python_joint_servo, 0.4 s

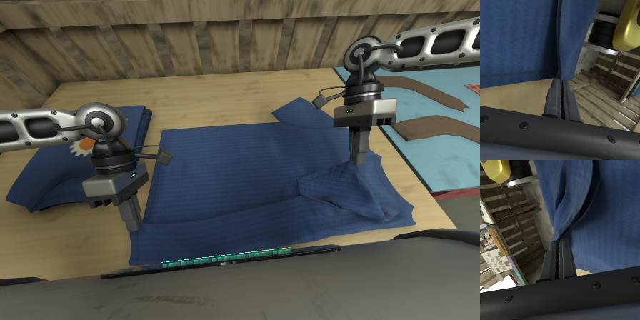R joints 114 54 -133 105 -51 101 -51, 279 -291 907, -73 0 -69, 69 0 -73, 2. L joints 86 57 -106 125 -65 92 -24, 202 208 854, -66 0 -75, -75 -1 66, 2. Torso joints 352. Base. Head -6 57. Camera 109 -7 1211, 54 -5 -84, -10 -99 0
right.servo_j([1.995, 0.948, -2.316, 1.824, -0.891, 1.766, -0.890])
right.gripper.move(0.002)
left.servo_j([1.502, 1.003, -1.853, 2.187, -1.130, 1.600, -0.421])
left.gripper.move(0.002)
torso.move(0.352)
base.move(0.000, 0.000, 0.000)
head.move(-0.100, 1.000)

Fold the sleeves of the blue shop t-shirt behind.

right.servo_j([1.850, 0.887, -2.262, 1.697, -0.923, 1.753, -0.943])
right.gripper.move(0.000)
left.servo_j([1.470, 0.977, -1.865, 2.123, -1.134, 1.598, -0.467])
left.gripper.move(0.000)
head.move(-0.100, 0.998)
